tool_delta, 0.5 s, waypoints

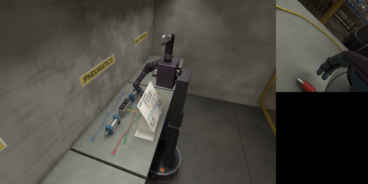R 65 1085 1458, 1 100 0, 93 -1 -37, 32, tips 13 17 105, 20 62 105, 5 62 105, -8 34 55, -18 33 50. Base. Camera 1132, 0 56 83, 100 0 0

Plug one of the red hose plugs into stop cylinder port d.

R499499536500500500499t500500500i500500500m500500500r500500499l500500500 B500500500
